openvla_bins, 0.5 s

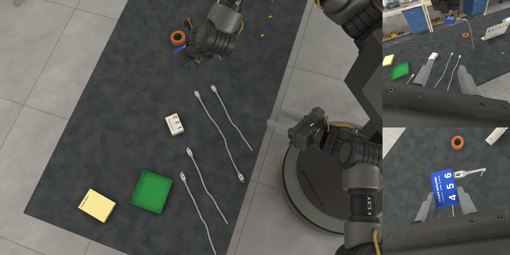R -7 -222 1259, -18 0 98, 82 -55 15, 44. L 241 -25 1108, -68 -35 64, 71 -51 48, 50. Camera 1343, -8 -35 -93

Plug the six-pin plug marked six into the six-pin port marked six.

109 107 144 134 91 69 80 128 128 128 128 128 128 117
